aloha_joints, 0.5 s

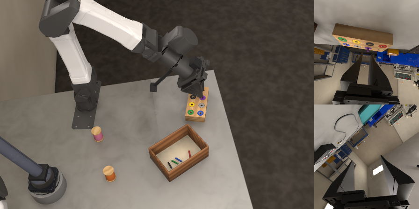R joints -57 -60 167 10 18 2, 270 -328 127, 95 27 -14, -18 87 46, 75. L joints -3 -5 134 5 81 -9, 427 301 54, 70 -12 -70, 17 99 0, 22. Camera 417 -472 1009, -10 60 -79, 100 5 -8
[-0.057, -0.079, 2.345, 0.092, 1.411, -0.163, 0.29, -1.003, -1.047, 2.912, 0.176, 0.322, 0.040, 1.00]

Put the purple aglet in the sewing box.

[-0.057, -0.046, 2.361, 0.047, 1.411, -0.163, 0.28, -1.003, -1.047, 2.912, 0.176, 0.322, 0.039, 1.00]
